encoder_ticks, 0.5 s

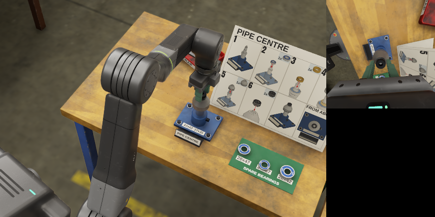R joints 0 32 77 0 71 -80, 572 -63 165, 0 0 -100, 98 -17 0, 35. Torso joints 425. Base. Camera -270 -323 1266, 54 25 -81, 44 -90 1
2045,2417,2924,2047,2852,1141,35,425,0,0,2048

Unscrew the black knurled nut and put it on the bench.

2046,2417,2922,2049,2855,1841,35,425,0,0,2048
